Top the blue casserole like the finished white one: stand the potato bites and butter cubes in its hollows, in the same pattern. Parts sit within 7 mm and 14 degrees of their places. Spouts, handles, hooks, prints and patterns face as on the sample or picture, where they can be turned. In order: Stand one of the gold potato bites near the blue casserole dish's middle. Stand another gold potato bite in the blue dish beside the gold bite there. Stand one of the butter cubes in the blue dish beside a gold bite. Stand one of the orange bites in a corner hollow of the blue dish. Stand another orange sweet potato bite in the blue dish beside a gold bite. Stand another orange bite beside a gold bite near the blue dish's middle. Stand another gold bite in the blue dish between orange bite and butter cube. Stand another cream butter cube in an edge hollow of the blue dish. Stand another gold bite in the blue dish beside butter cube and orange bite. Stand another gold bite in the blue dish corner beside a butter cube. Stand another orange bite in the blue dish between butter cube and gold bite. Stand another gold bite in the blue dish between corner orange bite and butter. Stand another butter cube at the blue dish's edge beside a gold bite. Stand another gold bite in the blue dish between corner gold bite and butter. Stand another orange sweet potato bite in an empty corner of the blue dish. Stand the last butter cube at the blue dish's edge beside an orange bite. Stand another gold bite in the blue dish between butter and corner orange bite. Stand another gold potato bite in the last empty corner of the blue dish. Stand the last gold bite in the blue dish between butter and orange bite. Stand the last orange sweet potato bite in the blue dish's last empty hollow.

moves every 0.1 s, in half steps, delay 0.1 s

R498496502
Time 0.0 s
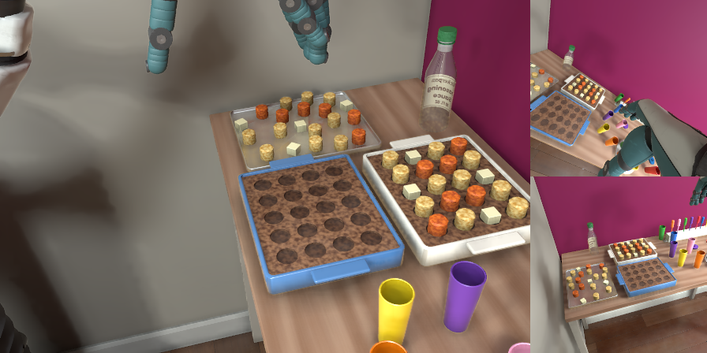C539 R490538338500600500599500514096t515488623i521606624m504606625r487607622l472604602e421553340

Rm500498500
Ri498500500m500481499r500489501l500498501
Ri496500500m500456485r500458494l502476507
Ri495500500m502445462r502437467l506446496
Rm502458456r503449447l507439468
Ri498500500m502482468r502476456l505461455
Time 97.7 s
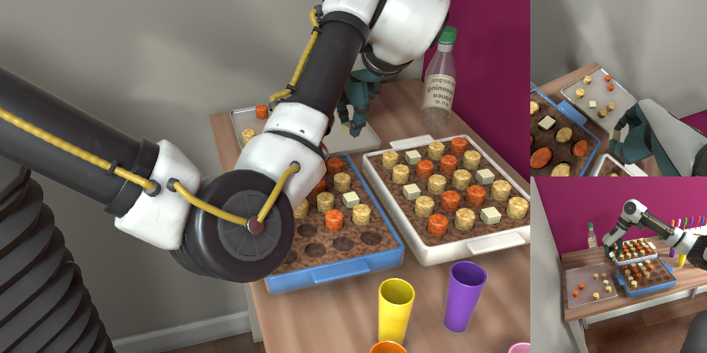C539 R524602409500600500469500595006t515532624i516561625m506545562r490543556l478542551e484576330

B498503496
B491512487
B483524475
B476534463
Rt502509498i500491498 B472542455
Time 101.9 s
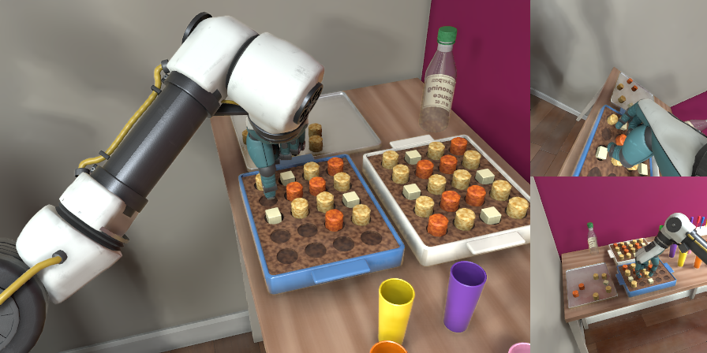C539 R491603384500600500491500600018t516524624i516571625m506543570r490542560l478541555e432581323

R478496607
R477500605500496500500
R477502603m500500501r500500502l501500501
R477506603502498498500l501500501
R479512601500498498500r500501501
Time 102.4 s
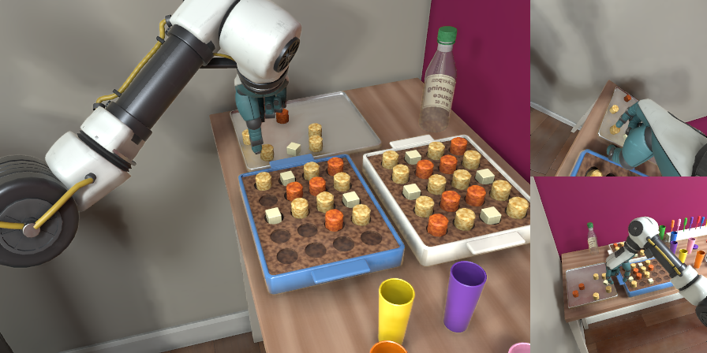C539 R487603409499600500489500599021t515522624i516572625m507544574r490539564l478539558e428580347

R481518586500496498500r500501501
R485522565
R491522537
R494518518
R497508505
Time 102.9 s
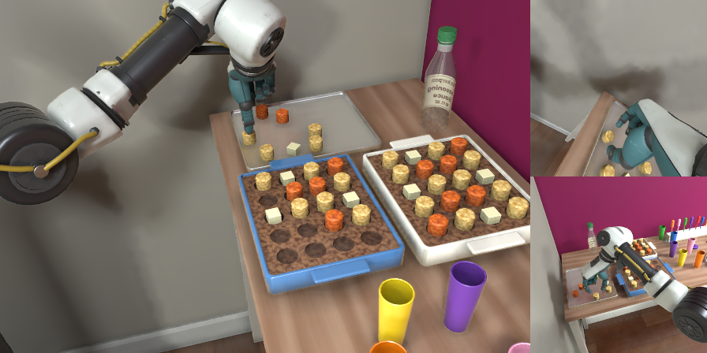C539 R483609428500600499486501599021t515522624i516572625m507544574r490540566l479539559e424574363

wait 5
R498496500
hold
hold
R496508501
R496520501500498502500
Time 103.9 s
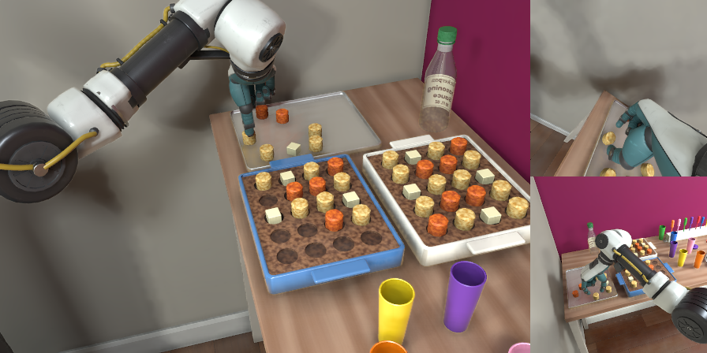C539 R483610429500600500487500599021t515522624i516572625m507544574r490540566l479539559e424574363

R496524501
R500516500t500505500i499495500
R498508500t500511500i500489500
R498504498i500488500
Rt500501500i500498499
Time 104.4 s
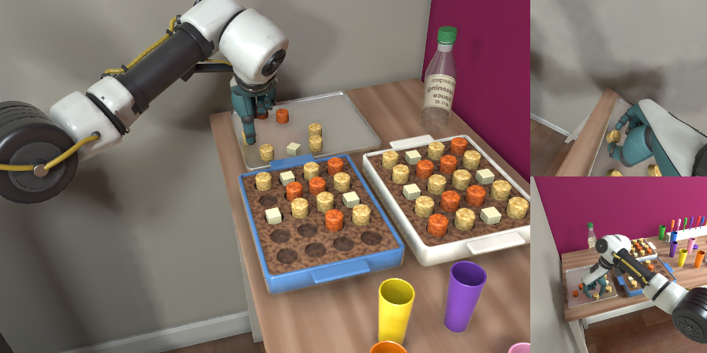C539 R483616429499600500486500599011t515528624i515565626m507544574r490540566l479539559e424574363

Rt501504499i501495498m500500499r500500499l500500499
Rt501509498i501491497m500500497r500500497l500500497
Rt501510497i501490497
Rt501510497m500500497r500500497
R496490501502502498500i502490497m500500497r500500497l501501498
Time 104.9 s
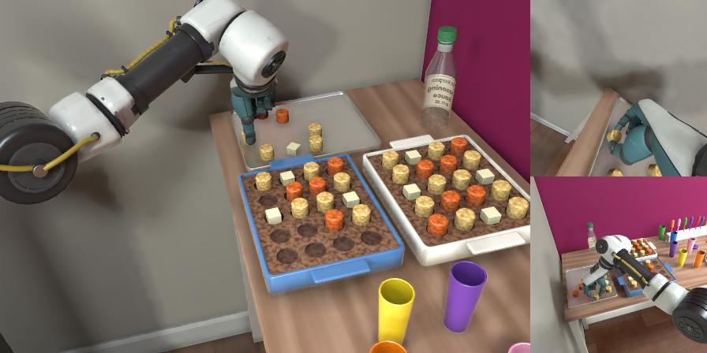C539 R483616429499600500486500599008t515530624i515563625m507544571r490540563l479539557e424575363

R496480499m500500497l501501498
R497464497500504498500m500500497r500500497l501501498
R498448492500506498500m500500497r500500497l500500498
R503442475500516500500
R508450443500528500500m500500497r500501497l500500498
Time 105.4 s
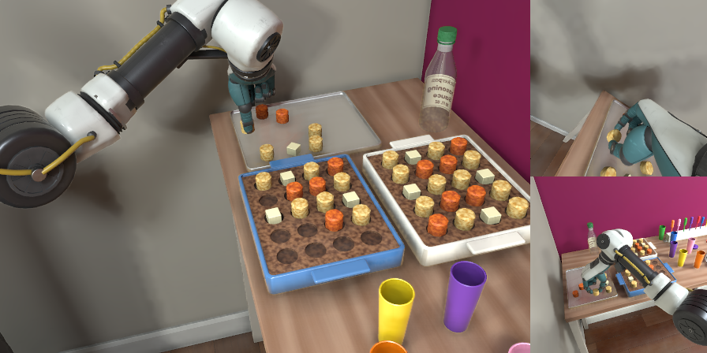C539 R483607427501600500492500600008t515530624i516563625m507544566r491540559l479540553e423576361

R513464417500536500500
R513474407500538500500
R513484405500538500500m500501498r499501499l500501499
R513490405500538500500
R514496405500538502500
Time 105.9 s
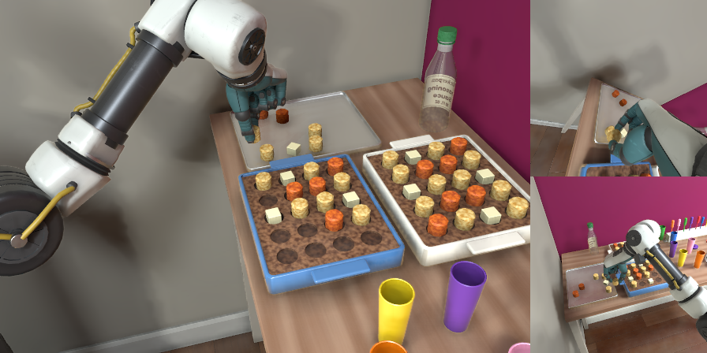C539 R487601406501600500522499598008t515530624i516563625m507544564r490541557l479541552e422585346

R514498405500538502500r500502499
R512500414498536500500
R509502428498530500500
R506504452500520500500
R504508469500514500500
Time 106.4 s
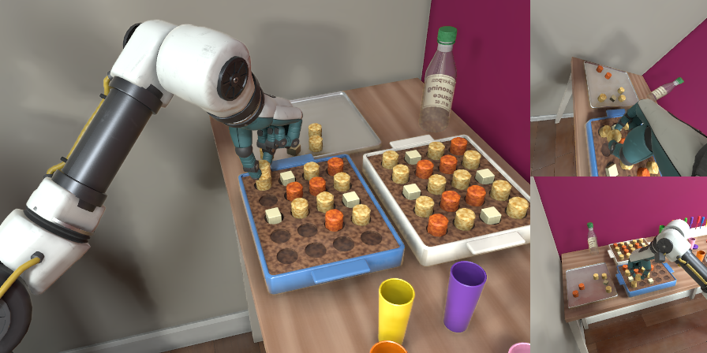C539 R491602384500600500552499586009t515530624i516563625m507545563r490543556l478541551e422589319

R501506484500508500500
hold
R498498500
hold
hold
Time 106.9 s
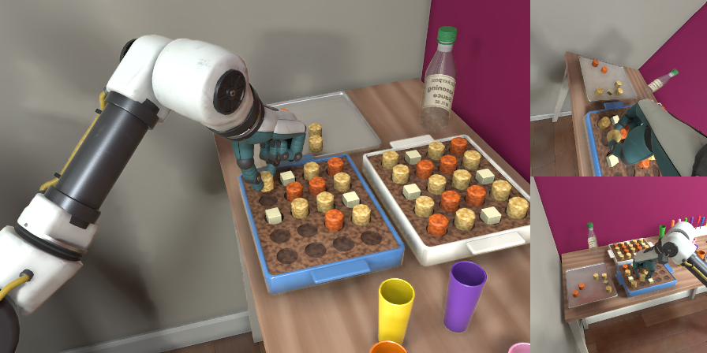C539 R491604381500600501555499584009t515530624i516563625m507545563r490543556l478541551e422589316

R500510500
R500524500498500498500
R500528500
R498520500
R498512498
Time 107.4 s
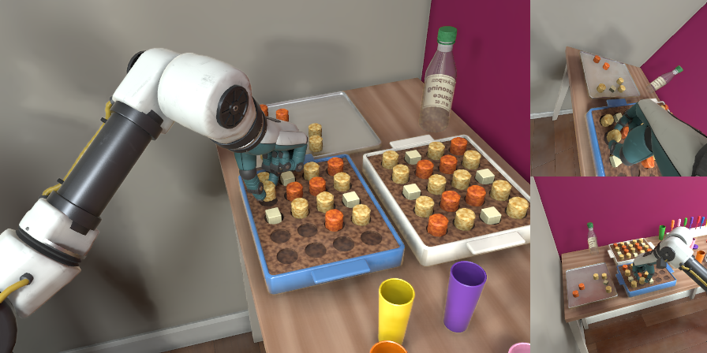C539 R492609381500600499555500584009t515530624i516563625m507545563r490543556l478541551e420590317

R498506498
hold
R498498500
hold
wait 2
R498496500500500502500t501505499i500495499
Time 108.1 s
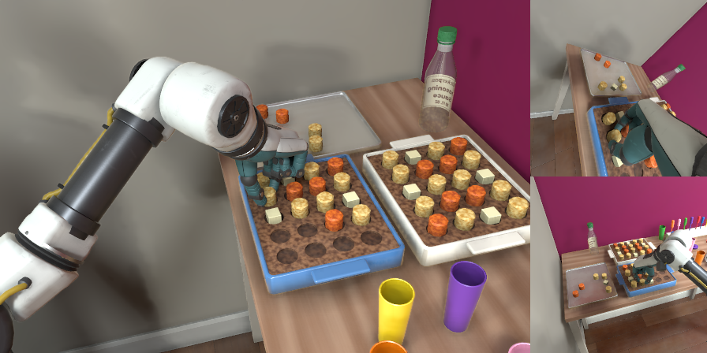C539 R492610381501600499555500584009t515530624i516563625m507545563r490543556l478541551e419591317

Rt500501500i500499500
R498494500t500498500i500502500
R498488500502500500500t500497500i501503500
R498474500i500502500
R497464505t500501500i500499500
